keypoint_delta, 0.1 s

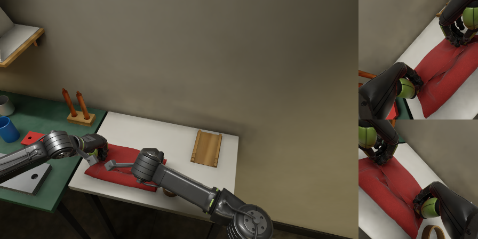R -84 793 438, -1 100 -3, -1 3 100, 0, tips 15 44 122, 22 56 126, 3 55 125, -13 57 122, -29 59 110. L -254 794 485, 0 100 -3, -48 -2 -87, 0, tips 12 -45 122, 22 -52 124, 4 -56 126, -13 -56 122, -29 -59 110. Base. Camera 1666, 3 76 65, 100 -3 0

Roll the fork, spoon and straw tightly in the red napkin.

R500499501501500475501501526t500481502i498512498m501511500r500508500l501507499 L500499501490500481512501521t503519502i500487501m501490498r500492501l501494499 B500500500
